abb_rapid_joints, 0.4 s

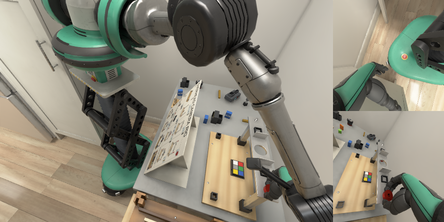R joints 41 117 -123 63 32 59 60, 0 -749 1018, 0 -1 -100, 100 -7 0, 23, tips 14 28 124, 24 65 125, 6 67 125, -10 40 64, -21 39 57. L joints 0 8 -3 20 31 -26 -39, 70 270 516, -64 5 -76, -74 23 64, 96, tips 15 12 123, 21 -106 124, 4 -106 125, -13 -107 122, -28 -104 102. Torso joints 411. Base. Camera -311 -604 1484, 54 44 -72, 65 -76 3
T_ROB_R: MoveAbsJ [40.6,116.7,-123.4,62.6,32.0,59.0,60.2], vmax, fine, tool0;
T_ROB_R: g_MoveTo 22.7;
T_ROB_R: Set_thumb [14.3,28.2,123.6];
T_ROB_R: Set_index [24.2,64.7,124.6];
T_ROB_R: Set_middle [6.0,67.2,124.5];
T_ROB_R: Set_ring [-9.8,40.1,63.7];
T_ROB_R: Set_little [-21.0,39.2,57.3];
T_ROB_L: MoveAbsJ [0.0,7.8,-2.7,20.0,31.2,-26.4,-38.6], vmax, fine, tool0;
T_ROB_L: g_MoveTo 96.0;
T_ROB_L: Set_thumb [15.1,12.1,123.1];
T_ROB_L: Set_index [21.1,-105.7,124.2];
T_ROB_L: Set_middle [4.0,-106.2,125.3];
T_ROB_L: Set_ring [-12.5,-106.9,121.6];
T_ROB_L: Set_little [-28.2,-104.4,102.2];
Set_torso [410.9];
Set_base [0.0,0.0,0.0];

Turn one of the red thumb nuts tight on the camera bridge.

T_ROB_R: MoveAbsJ [37.8,130.5,-113.4,91.1,51.4,15.1,75.3], vmax, fine, tool0;
T_ROB_R: g_MoveTo 6.4;
T_ROB_R: Set_thumb [18.8,61.9,109.5];
T_ROB_R: Set_index [21.1,47.6,118.6];
T_ROB_R: Set_middle [5.8,50.0,117.4];
T_ROB_R: Set_ring [-9.8,40.0,59.3];
T_ROB_R: Set_little [-20.0,39.2,55.3];
T_ROB_L: MoveAbsJ [0.0,7.8,-2.6,19.9,31.3,-26.4,-38.7], vmax, fine, tool0;
T_ROB_L: Set_thumb [15.0,12.0,123.1];
T_ROB_L: Set_index [21.1,-105.6,124.2];
T_ROB_L: Set_middle [3.9,-106.2,125.3];
